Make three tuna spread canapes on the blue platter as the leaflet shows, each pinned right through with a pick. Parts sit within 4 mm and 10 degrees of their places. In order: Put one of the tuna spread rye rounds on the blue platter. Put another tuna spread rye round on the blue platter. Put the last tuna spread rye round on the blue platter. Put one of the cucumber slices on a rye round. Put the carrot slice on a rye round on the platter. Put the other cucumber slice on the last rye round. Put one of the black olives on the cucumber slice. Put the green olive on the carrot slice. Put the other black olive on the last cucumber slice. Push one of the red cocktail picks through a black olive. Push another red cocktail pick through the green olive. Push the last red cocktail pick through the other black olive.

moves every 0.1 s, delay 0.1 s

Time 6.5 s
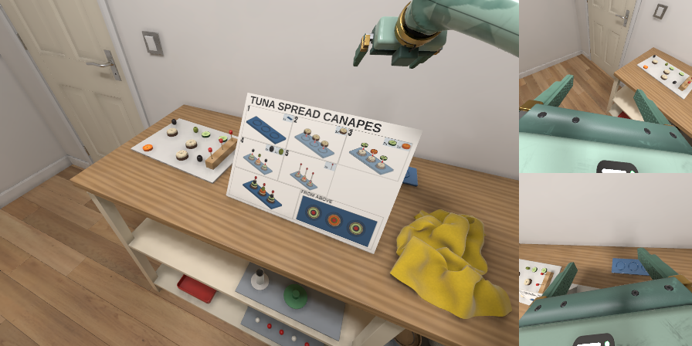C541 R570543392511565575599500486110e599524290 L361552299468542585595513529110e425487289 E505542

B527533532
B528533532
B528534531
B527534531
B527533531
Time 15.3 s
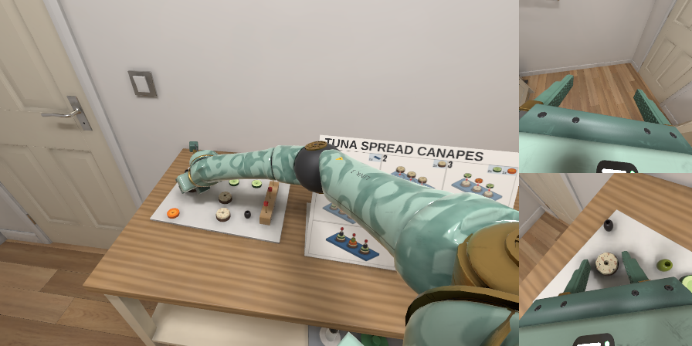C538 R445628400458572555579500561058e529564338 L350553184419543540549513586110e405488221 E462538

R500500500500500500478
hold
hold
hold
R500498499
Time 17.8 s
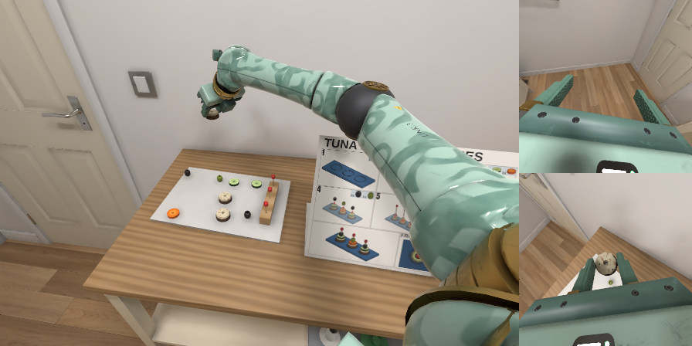C538 R465573419456572554577500563039e545540344 L350553185419542540549513586110e405488221 E462538

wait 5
R499500499
hold
hold
hold
B499499500
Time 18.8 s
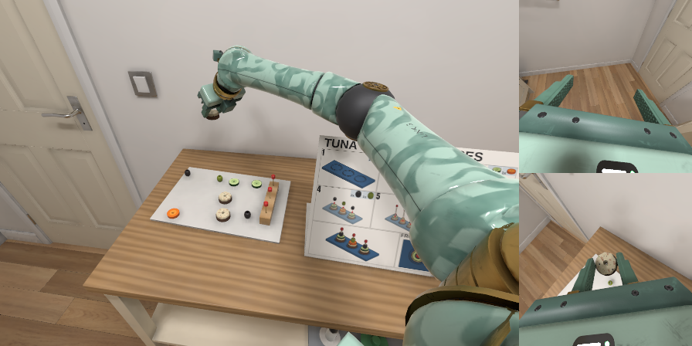C538 R464573419456572554577500563039e545540344 L350553185419542540549513586110e405488221 E462538

B497497500
B494493500
B490489500
B487485500
B484482499
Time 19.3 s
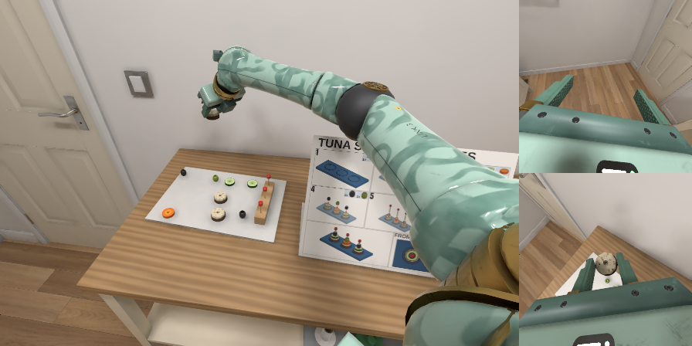C538 R465574419456572554577500563039e544540344 L350553185419543540549513586110e404488221 E462538

B481479499
R501499499 B478475499
B475472500
B472470500
B470467499
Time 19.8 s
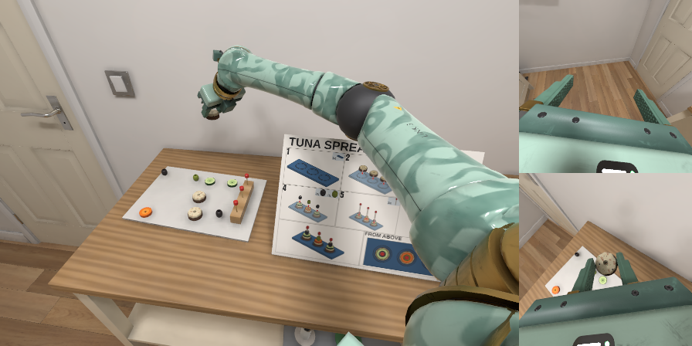C538 R465573418456572554577500563039e543540344 L350553185419543540549513586110e402488221 E462538

B469465499
B468464499
B466462499
B465461499
B465461499
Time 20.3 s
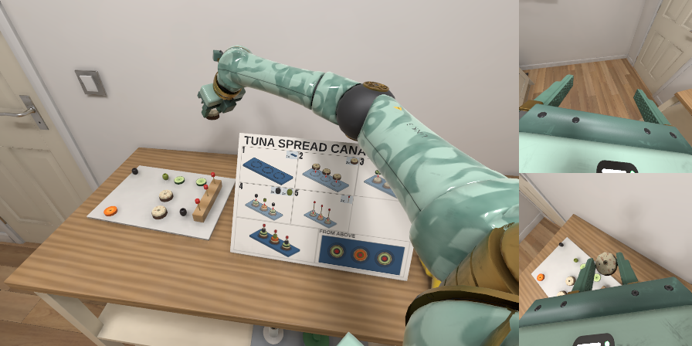C538 R465573418456572554577500563039e542540344 L350553185419543540549513586110e402488221 E462538

B465460499
B465460499
B465461499
B465462499
B467463499
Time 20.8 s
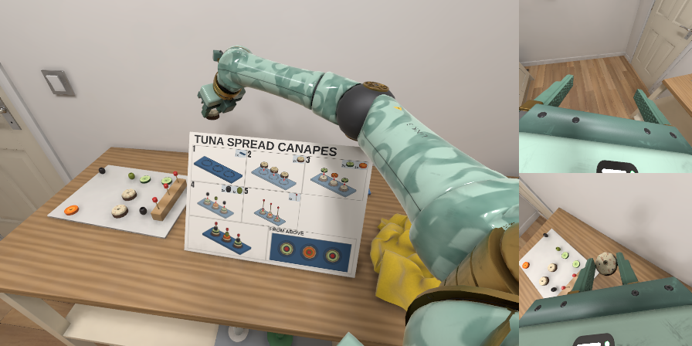C538 R464573418456572554577500563039e542540344 L350553185419542540549513586110e402488221 E462538

B469465499
B470467499
B472469499
B475472500
B477475500
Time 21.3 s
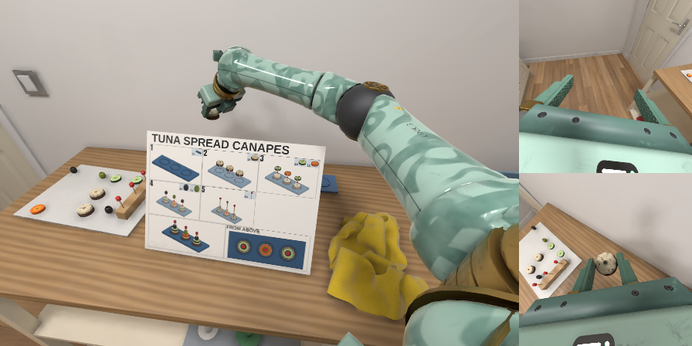C537 R464573419456572554577500563039e542540344 L350553185419542540549513586110e402488221 E462538

B480477499
B483481499
B486485500
B489488500
B493491500
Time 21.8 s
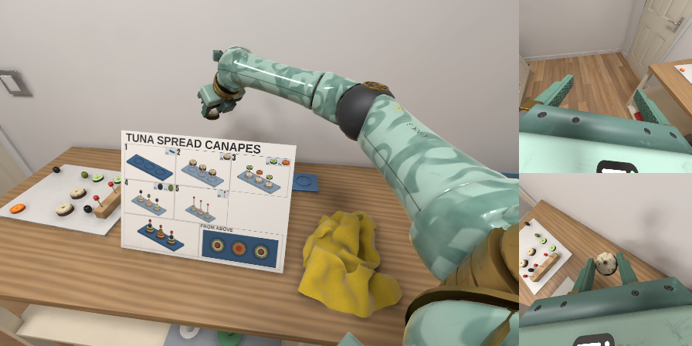C538 R464573418456572554577501563039e544540344 L350553185419542540549513586110e403488221 E462538

B496496500
hold
hold
hold
hold
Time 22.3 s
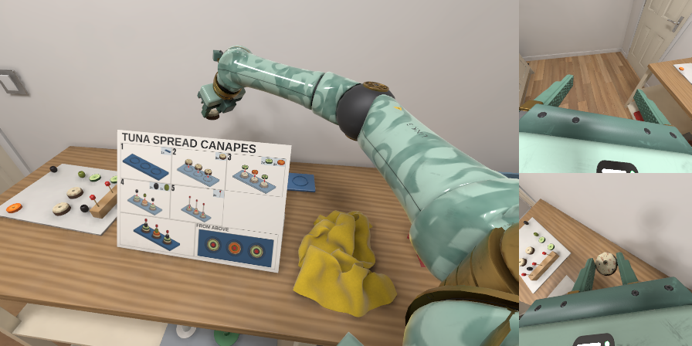C537 R465573419456572554577500563039e545540344 L350553185419543540549513586110e405488221 E462538

hold
R505498502
R510497504
R518500505
R525506504500499500500
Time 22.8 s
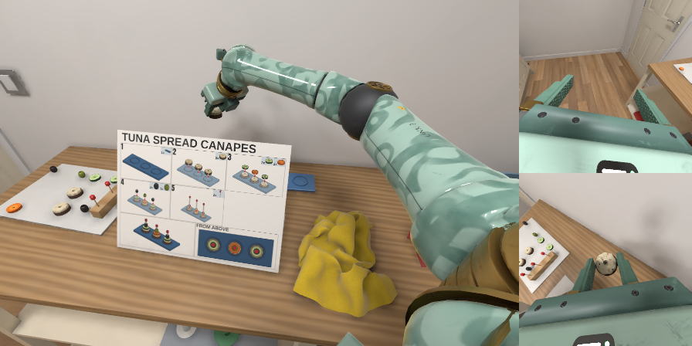C537 R467573420456572554577500563039e546540344 L350553185419543540549513586110e405488221 E462538

R531516502
R533525499500498500500
R532531495
R530535492500498500500
R527537490499498500500
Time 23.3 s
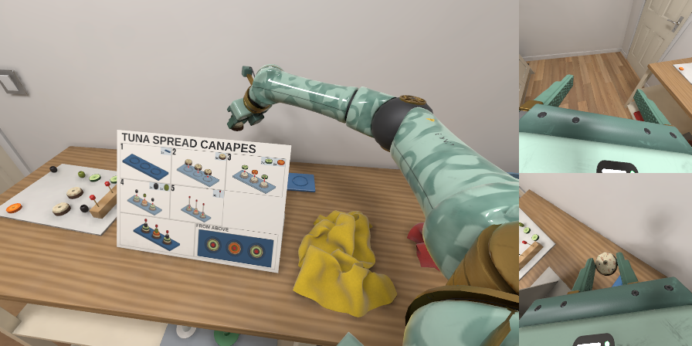C538 R484585419454572553576500565039e561546343 L350553185419542540549513586110e405488221 E462538

R525539489499498500500
R523540488500498500500
R522540487500498500500
R520538487500498500500
R517536487e513506494
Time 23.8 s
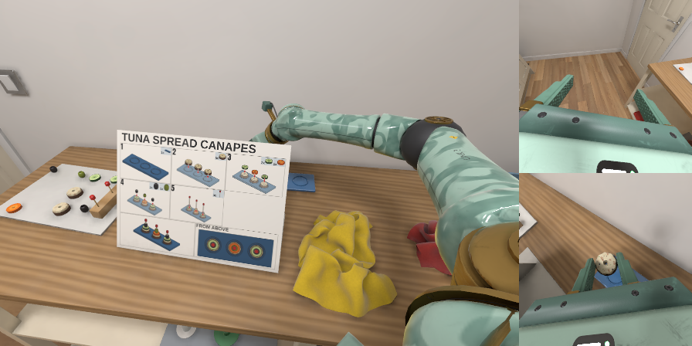C538 R497606413453572551574500568039e575553338 L350553185419542540549513586110e405488221 E462538

R514531488500499500500
R511525490
R508518493
R505511496
R502504498
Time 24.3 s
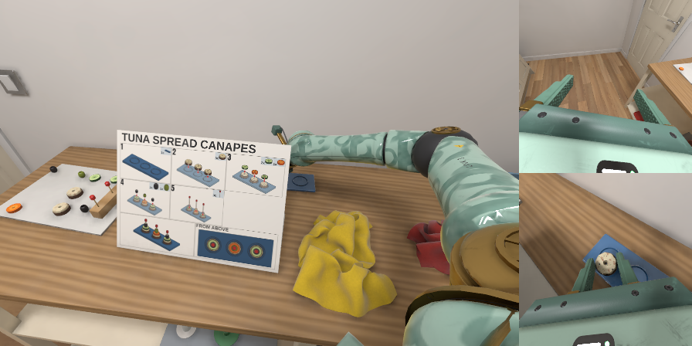C538 R503620408452572551573500568039e580556336 L350553185419542540549513586110e405488221 E462538

R500501499
hold
R500500500500499500500
hold
hold
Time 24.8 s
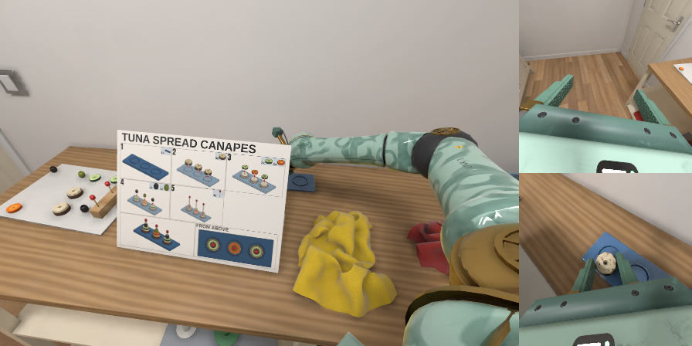C538 R503621408452572550572500569039e580556335 L350553185419542540549513586110e405488221 E462538

R497500505
R493503510
R493508511
R494512509
R497512505
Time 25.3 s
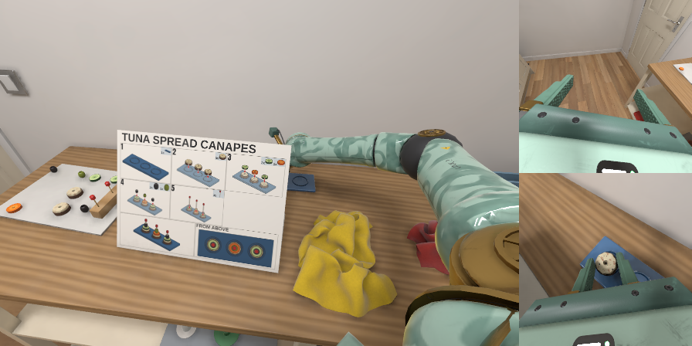C538 R501624412452572550572501569039e576558337 L350553185419543540549513586110e405488221 E462538

R500509502
R500504500
R500502499500500500519
hold
R501500500
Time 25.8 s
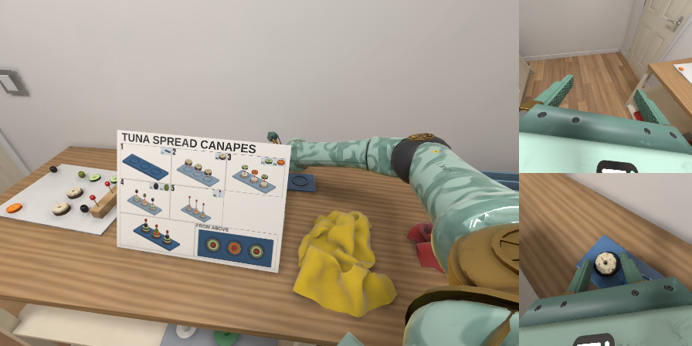C538 R500628413452572550572500569058e573560337 L350553185419542540549513586110e405488221 E462538

hold
hold
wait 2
R500494500
R500487500
R500478500
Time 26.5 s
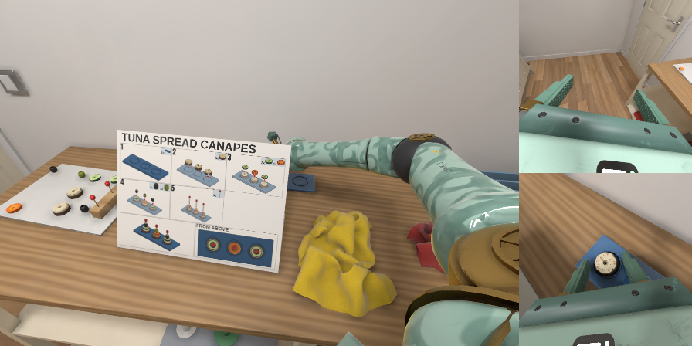C538 R500627413452572550572500569058e573560337 L350553185419542540549513586110e405488221 E462538

R499471500500501500500
R499463500
R497456500500501500500
R495452501500502500500
R493451502500504500500
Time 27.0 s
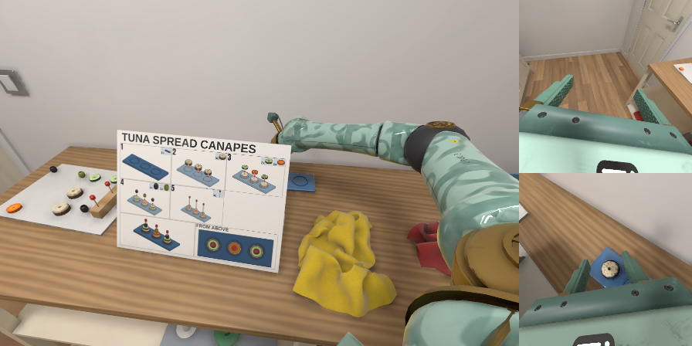C538 R499610413452572551573500568058e577554337 L350553185419542540549513586110e405488221 E462538

R490451503500504500500
R487451503500504500500e491482505
R482453504500504500500
R478455505500505500500
R472460505500505500500
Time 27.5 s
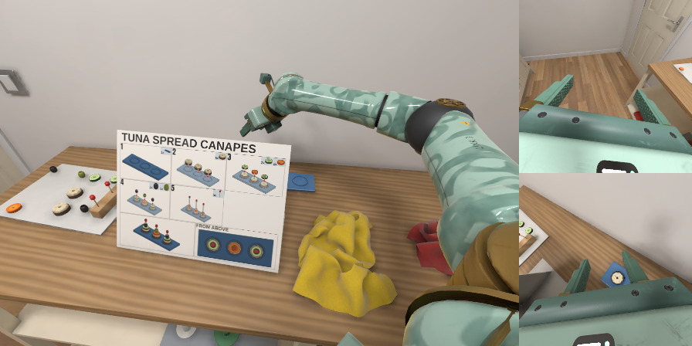C538 R493583415456572554578500563058e574545340 L350553185419542540549513586110e405488221 E462538

R468464506500504500500
R463473507500503500500
R461481507501502500500
R465490506501502500500
R472497505
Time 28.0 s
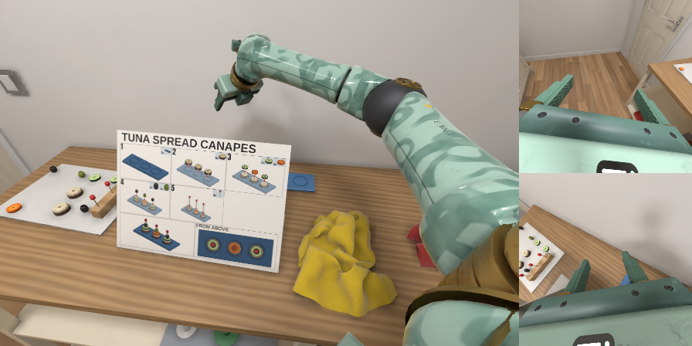C538 R475567418460572557582501558058e554538344 L350553185419542540549513586110e405488221 E462538

R481501504
R488502503
R494502501
hold
hold
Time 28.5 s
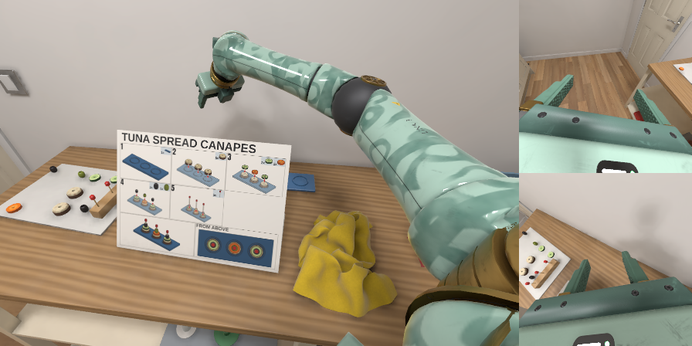C538 R465567420460572557582500557058e542538344 L350553185419543540549513586110e405488221 E462538

hold
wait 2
B500501500
B502503500
B505507500
B508512500
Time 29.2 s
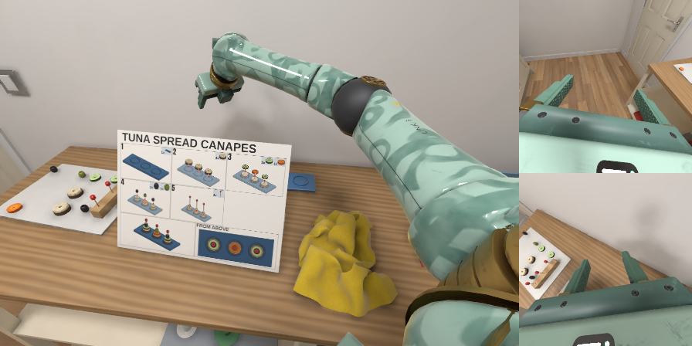C537 R465567420460572557582500557058e542538344 L350553185419542540549513586110e404488221 E462538

B511516500
B513519500
B515523500
R500499500 B518526500
B520529500
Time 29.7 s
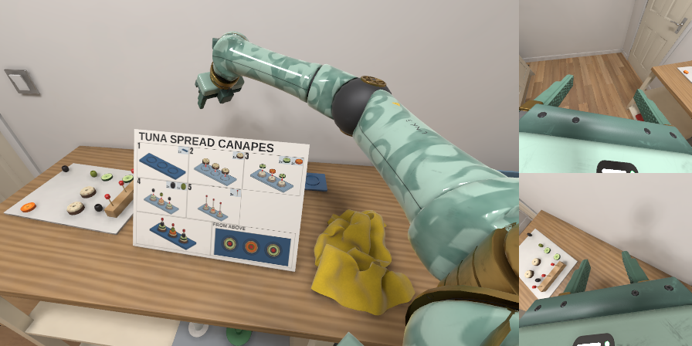C538 R465567420460572557582500557058e542538344 L350553185419542540549513586110e404488221 E462538

B522532500
B523535500
B525537500
B526538500
B527539500
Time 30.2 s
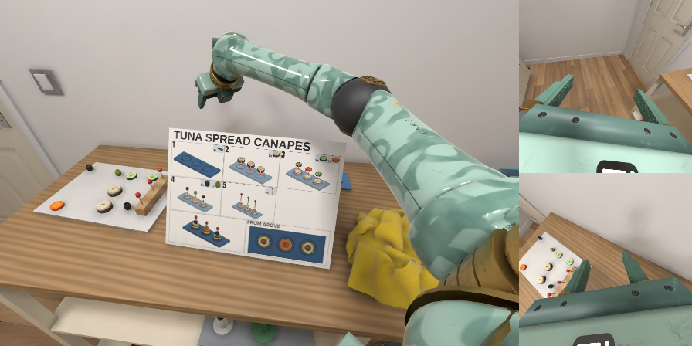C537 R465567420460572557582500557058e542538344 L350553185419542540549513586110e404488221 E462538

B527540500
B527541500
B528541501
B528541501
B527540500
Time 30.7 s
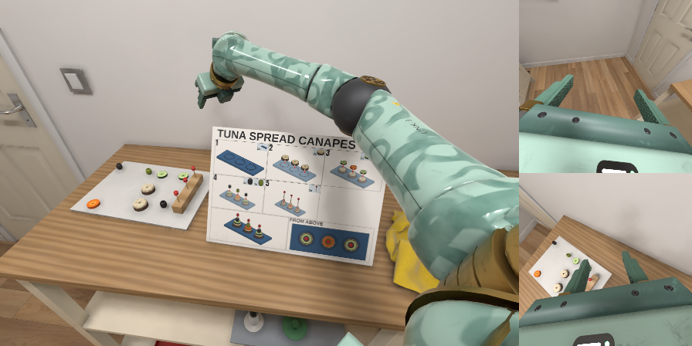C537 R465567420460572557582500557058e542538344 L350553185419542540549513586110e405488221 E462538

B526539500
B525537500
B524535500
B523533500
B521531500
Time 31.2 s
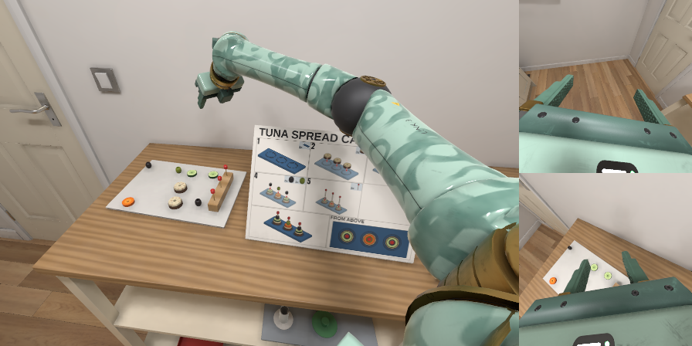C537 R465567420460572557582500557058e542538344 L350553185419543540549513586110e405488221 E462538

B518528500
B516524500
B514521500
B512517500
B509513500
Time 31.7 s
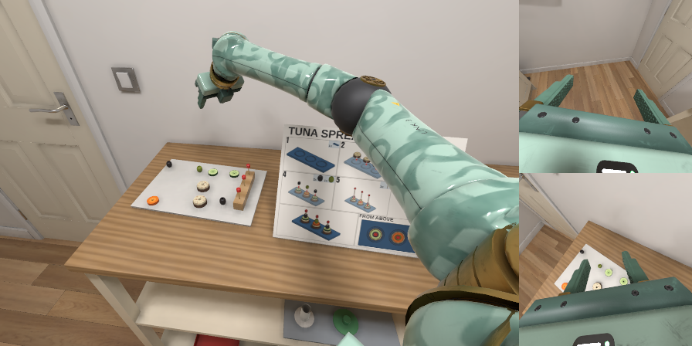C537 R465567420460572557582500557058e542538344 L350553185419543540549513586110e405488221 E462538

B507510500
B504506500
hold
hold
R501501495
